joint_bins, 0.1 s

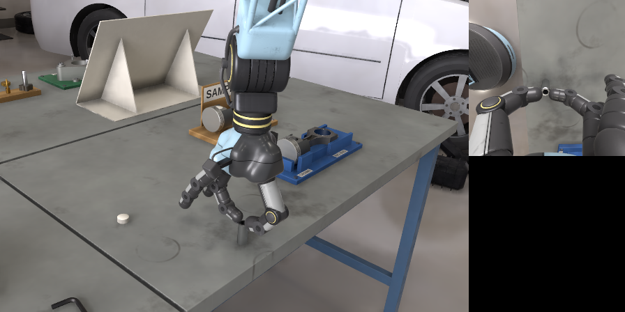R joints -17 50 -33 117 -123 -30 140, 631 -100 41, 2 -1 -100, 95 -31 2, 10, tips 0 -20 158, 30 111 167, 0 13 160, -30 112 167. Torso joints 566. Camera 381 553 490, 35 -84 -42, -91 -41 5

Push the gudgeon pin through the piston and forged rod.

128 126 125 128 126 125 128 0 128 129 127 128 126 128 128 127 128 128 126 129 128
